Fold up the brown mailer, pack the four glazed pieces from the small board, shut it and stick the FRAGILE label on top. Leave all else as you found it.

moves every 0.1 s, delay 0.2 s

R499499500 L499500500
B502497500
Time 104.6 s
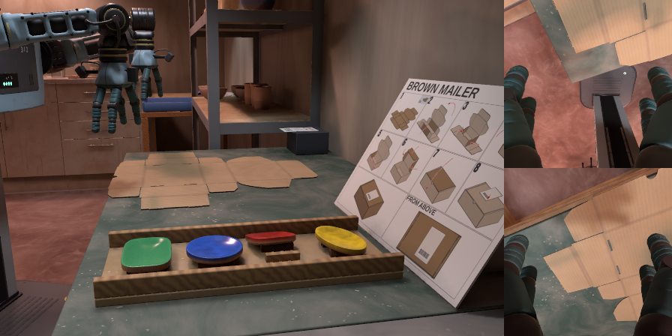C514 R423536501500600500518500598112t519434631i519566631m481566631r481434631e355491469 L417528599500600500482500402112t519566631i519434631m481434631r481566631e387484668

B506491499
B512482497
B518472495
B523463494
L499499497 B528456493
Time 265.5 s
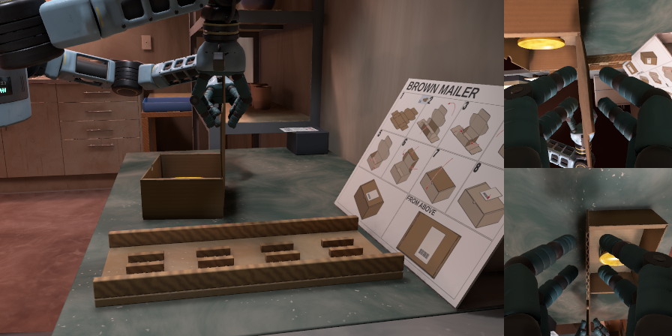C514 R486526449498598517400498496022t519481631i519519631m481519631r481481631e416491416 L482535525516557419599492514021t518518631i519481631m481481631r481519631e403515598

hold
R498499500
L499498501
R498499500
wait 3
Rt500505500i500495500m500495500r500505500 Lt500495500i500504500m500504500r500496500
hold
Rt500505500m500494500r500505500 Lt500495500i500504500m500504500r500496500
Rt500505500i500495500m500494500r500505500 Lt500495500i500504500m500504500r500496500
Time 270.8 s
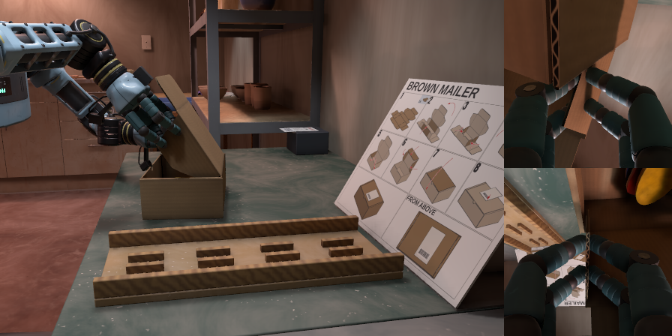C514 R460535458568573502498498600000t519494630i519506630m481505630r481493631e393499387 L460545510592499461539511591000t518504629i519492631m481490632r481503628e377547601

hold
Lt500473484r500468475
hold
Rt500515492i500477485m500477485r500525485
Rt500501500i500500499m500499500r500499500
Rt500498500i500502500m500502500r500498500
R500501501t500496500i500503500m500504500r500497500 Lt500474484i500543460m500545458
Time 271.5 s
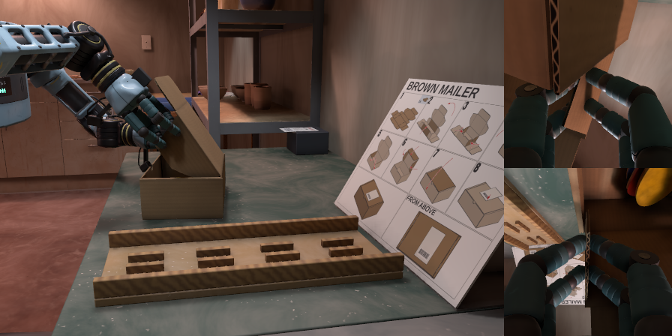C514 R460536458568573503497499600000t519494630i519507630m481505630r481492631e392499386 L460545510592498461539511592000t518504629i519492631m481490632r481503628e376547600

R500501500499499500500t500489500i500510500m500514500r500492499
Rt500486500i500512500m500514500r500491499
R500500500t500487500i500509500r500492498 Lt500474485i500543459m500545457r500469476
Rt500491500m500505500r500495499
Rt500500501m500503501r500500501
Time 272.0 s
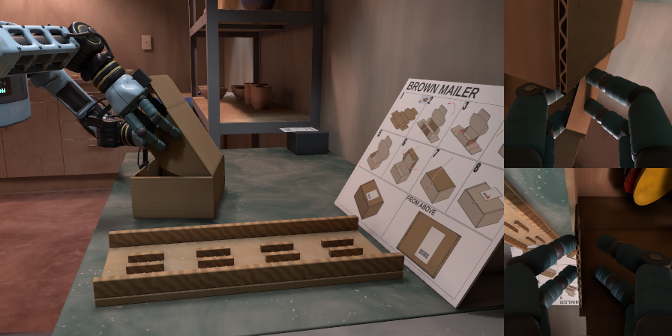C514 R460536458568573504496499600021t519480630i519517631m481516630r481480631e392500386 L459545509591497460540512591000t518504629i519492631m481490632r481502628e376547600

Rt500504501m500503501r500502501
hold
Rm500503501
hold
Lt500475485i500543458m500545456r500469477
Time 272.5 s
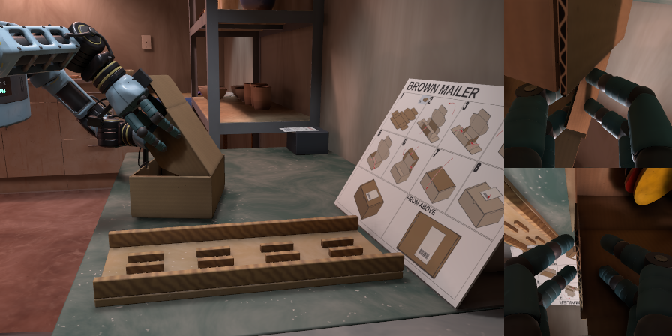C514 R460536458568573503495500600024t519480631i519520631m481520631r481480631e392500386 L460545509591498459541512591000t518504629i519492631m481490632r481502628e376547601

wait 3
R500499501m500501500
hold
Lt500476486m500545455r500470478
hold
Rm500501500
hold
hold
R491491500t500489500i500511501m500513500r500489500
R484483498m500515500
R481478486m500515500
R483478471i500505500m500510499 Lt501476487i500543457m500545454
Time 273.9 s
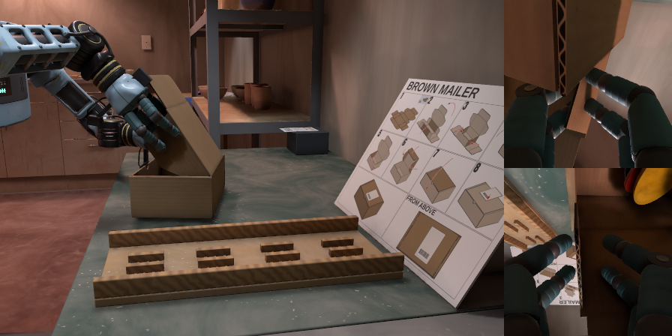C514 R459535458568573503495500600034t519474632i519524631m481526631r481475631e392499386 L460545509591497459541512591000t518504629i519492631m481490632r481503629e376547601

R490481452501503501500
R497482442503507502500m500498500
R504482451508515504500m500494501
R509480468514523506500m500491501 Lm500546453r500471479
R512478485517530507500m500483500 Lr500473481
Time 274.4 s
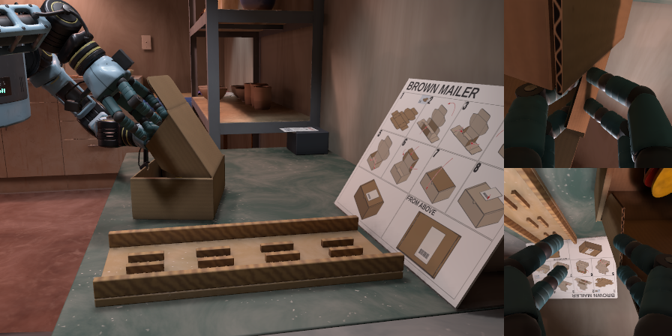C514 R455527444567574503499498600047t519469631i519532632m481542631r481469631e379497379 L460545509591498459541511591000t518504630i519492631m481490632r481502629e376547601

R514477496519534507500m500470500e527490511
R513478506520534508500m500490499 Lr500472479
R513479509520533508500m500499500
R513478509520533508500
R513478509519533508500
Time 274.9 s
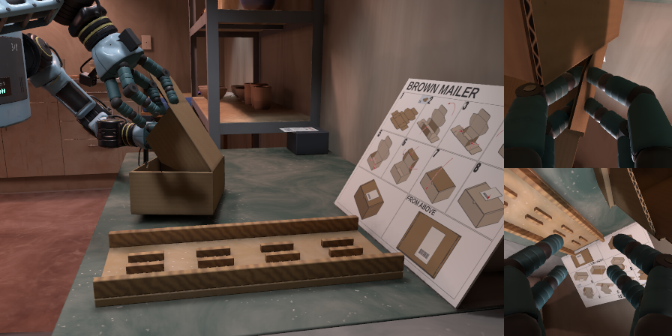C514 R460520439559581496538477590047t519469631i519532631m481528631r481469631e382495381 L460545509591497459541512590000t518504630i519492631m481490632r481502629e376547601

R513478508519533508500m500501500
R513478508519533508500
R513479508520533508500 Lm500546452
R512479510520533508500
R512479514520533508500
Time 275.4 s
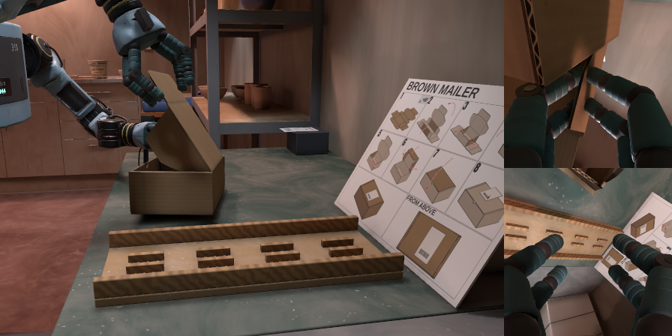C514 R465512441547588494575464556047t519469631i519532631m481531631r481469631e394491388 L460545509591497459541512590000t518504630i519492631m481490632r481502629e376547601

R511480522519532507500
R508484539515526506500e527486531
R504489557511519504500
R500493571 Lt500476487m500546451r500472480
R497497578503505501500
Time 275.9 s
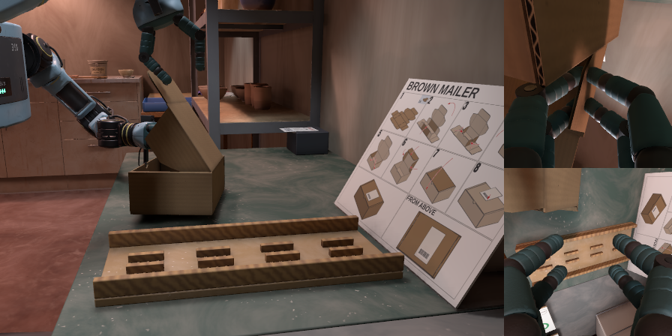C514 R469505450536593500593465511047t519469631i519532631m481531631r481469631e403487397 L460545509591497459541512590000t518504630i519492631m481490632r481502629e376547601

R495499581
R494500581
R493501581e521489559
R491502577e516489557
R486506565
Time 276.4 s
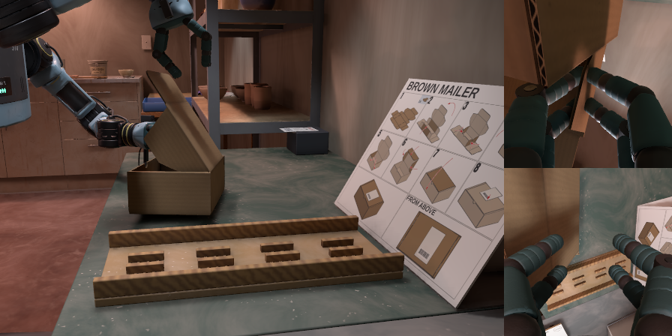C514 R469504480534594501594466504047t519469631i519532631m481531631r481469631e415483416 L460545509591497459541512590000t518505630i519492631m481490632r481502629e376547601

R481511550
R478516530
R477519514501500501500
R479522505500500503500
R482524501500500505500
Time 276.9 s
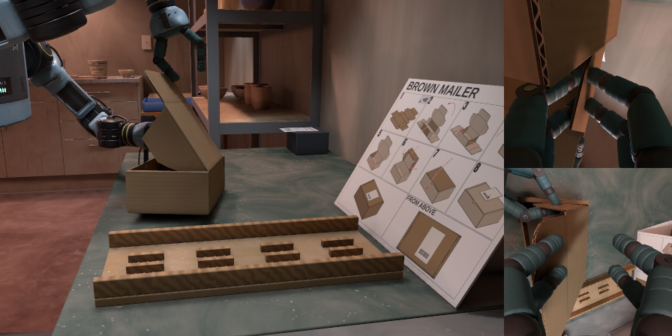C514 R463507501534594501594466504047t519469631i519532631m481531631r481469631e419480433 L460545509591497459541512590000t518505630i519492631m481490631r481502629e376547600

R488528500500500507500
R493530500500500508500
R498532499499500508500t500495501
R503532499499499508500t500493501
R507531499499499508500t499493501
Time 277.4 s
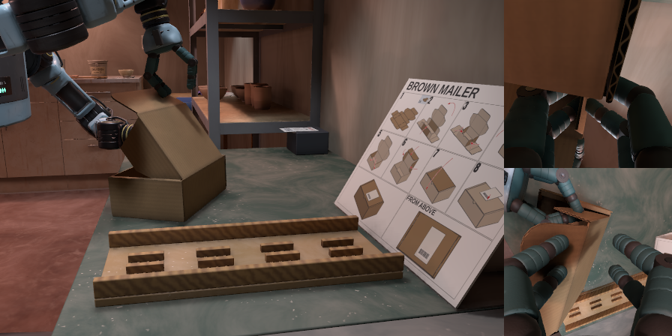C514 R457517502527596502596473503042t519474630i519532631m481531631r481469631e420485432 L460546509591497459541511590000t518506631i519494630m481491631r481503629e376547601

R509528499500499506500t499494501
R508522499500500504500t499500500
Rt500502500r500497502
hold
hold
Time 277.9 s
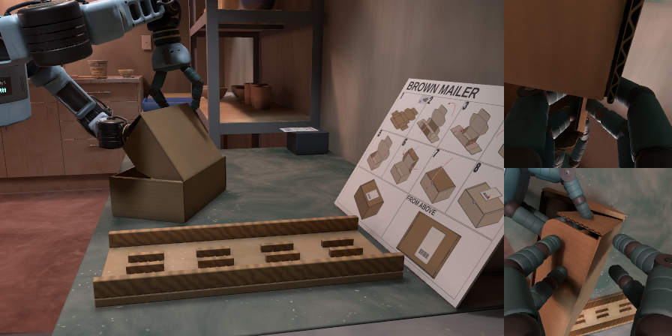C514 R460526502517599500598483504049t518467631i519532631m481531631r481468630e421490433 L460546509591497459541512591000t518506631i519494630m481491631r481503630e376547600

hold
R499504499501505499500r500502501 Lt500480490i500535471m500539466r500477486
R497504499501511498500r500503501e500498500 Lt500493497i500514492m500516491r500492496
R496504499501516498500r500504501 Lt500501500i500499500m500499500r500501500
R495503499500518498500 L497497500t500503500i500497500m500497500r500503500
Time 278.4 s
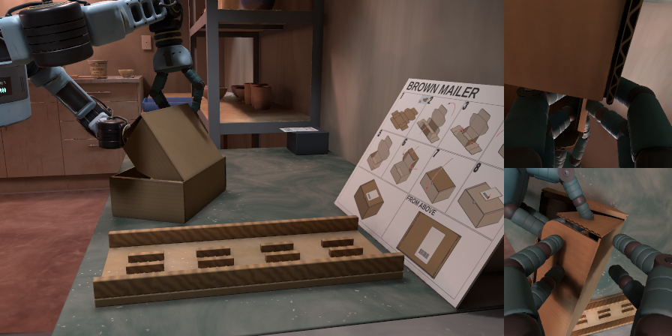C514 R460527502516599500599484501047t518468631i519532631m481531631r481466631e422491434 L460546509591497459541511591000t518506631i519493630m481491631r481503630e376547600

R494503499500519499500r500504501 L488500503t500505500i500496500m500496500r500505500
R495502500500519499500 L479503507t500513499i500487500m500488499r500515500
R497502500501514499500r500503500 L472505515t500514499i500489500m500486499r500515500
L471504523t501512499m500491499r500510500
L476501536498499500500t500503500i500497500m500499500
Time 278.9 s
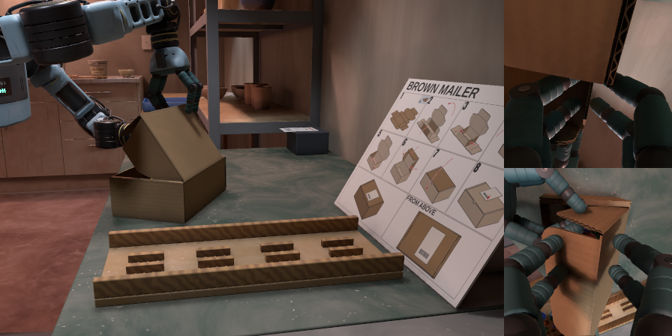C514 R457528502516599495596483478047t518468631i519532631m481531631r481469632e422490435 L456546510591496459541512590016t518517631i519485631m481482631r481513630e374547602

L483497548497498501500t500498500m500503500
Rr500500499 L499492559493496503500t500496500
L512488562489495504500e482461534
R500500499 L515489548490495503500
Rr500499500
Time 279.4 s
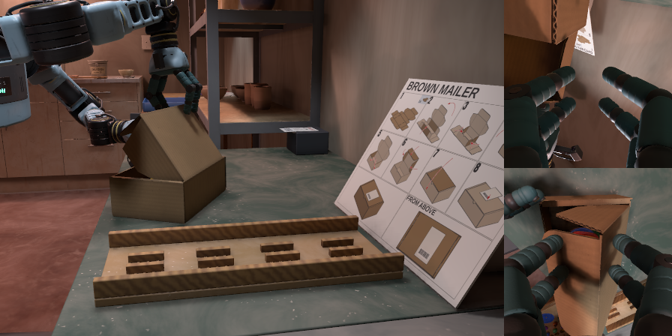C514 R457528502516599495595483473047t518468631i519532631m481531631r481470631e422490435 L450545527592496461539517590025t518521631i519480631m481479631r481520630e363540614

L504496512
hold
Rt501501500
hold
Rt501501500
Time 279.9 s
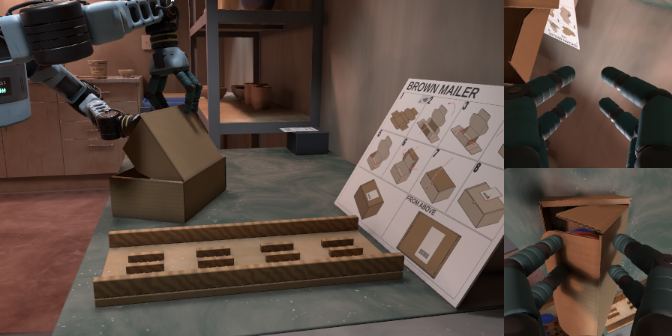C514 R457528502517599495595483473047t518468631i519532631m481531631r481470631e422490435 L453543537593495465535525590024t519520631i519480631m481479631r481520630e361533619

Rt500502499
Rr500499501 L500500499
L500501498
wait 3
Rr500499500
hold
hold
R500501499499500496500t500504501i500495500m500495500r500505500
R500501499498500492500
R500501499497500489500t500505500i500494500m500495500
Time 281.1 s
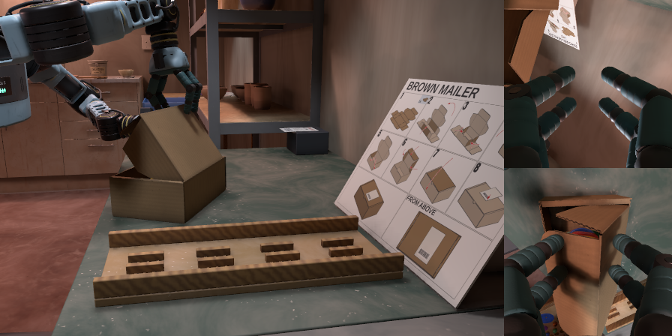C514 R457528502517599495595483473046t519469631i519532631m481531631r481469631e422490435 L453543537594495465535525590024t519520631i519480631m481479631r481520630e361533619

R501501499497501488500t500507498i500490497m500490497r500510498
R501502498496501488500t500508498i500489497m500488497r500511497
R500503499496501487500t500508498i500489497m500488497r500512497
R493507501495500484500t500504500i500493499m500492499r500507499
R487512502495500481500r500504500
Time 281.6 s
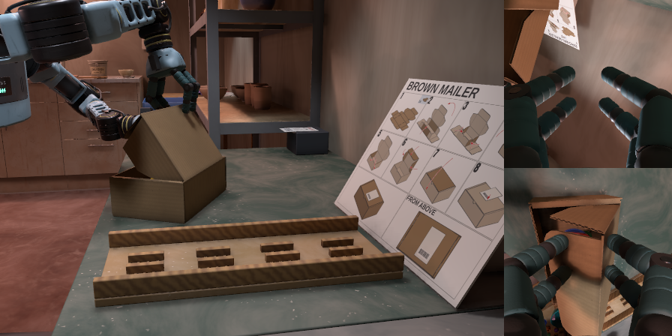C514 R458528502528596492592471474033t519475630i519525630m481525631r481475630e421489434 L453543537594495465535525590024t519520631i519480631m481479631r481520630e361533619

R482518504494500479500
R480521504494500479500m500494498e501500508
R481523504494500479500
R482524504494500479500
R483525504494500478500t500501499i500498499m500497499r500502499e501497522
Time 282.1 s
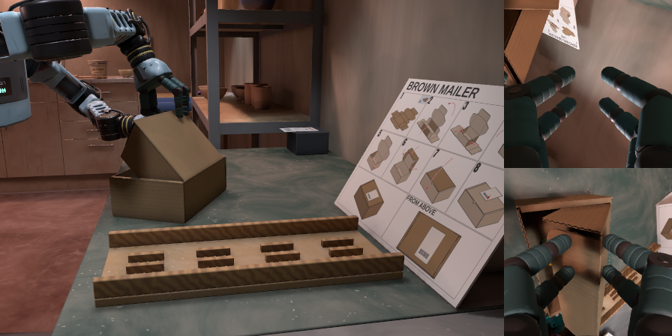C514 R454533503550585485582447476029t519477631i519522630m481522631r481477630e422489435 L453543537593495465535525590024t519520631i519480631m481479631r481520630e361533619

R485526503494500478500t499500500i500499500m500499500r500500499e500493527
R487526503494500478500t500499500i500501500r500499500e499489531
R489525502495500482500m500499500r500498501e498491532
R490518501499500496500t500499500i500501500m500500499r500498501e499494514
R492510501504500514500r500498501e500498492
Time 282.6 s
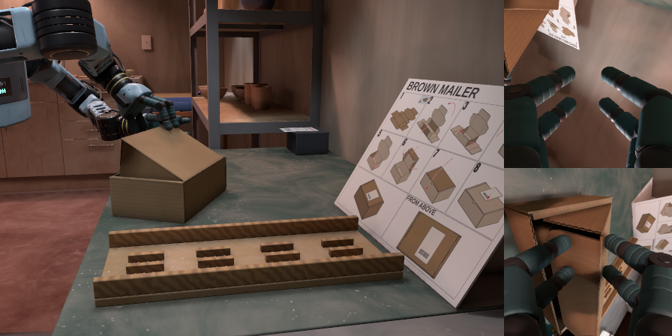C514 R448542505573565479563424482031t518476630i519523631m481523631r481477630e422488444 L453543537594495465535525590024t519520631i519480631m481479631r481520630e361533619

R493504500509500529500m500499499r500499500e501503473
R494502500511500538500t500502500i500496499m500495499r500504499e501507465
R494502500513500541500t500500501i500500501m500500501r500500501
R495504501513500542500r500499501
R496506501512500539500m500501501
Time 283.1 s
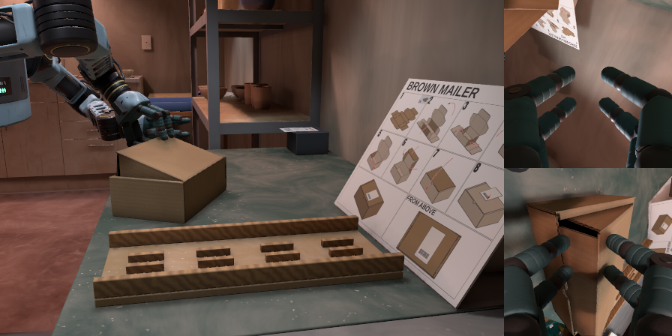C514 R445547506562577482574436479033t519476630i519525631m481524630r481476630e422487442 L453543537593495465535525590024t519520631i519480631m481479631r481520630e361533619

R497509500511500535500i500499500r500499500
R498511500510499528500
R499511500508500522500
R499510499505500514500i500497499
R499509499i500497499
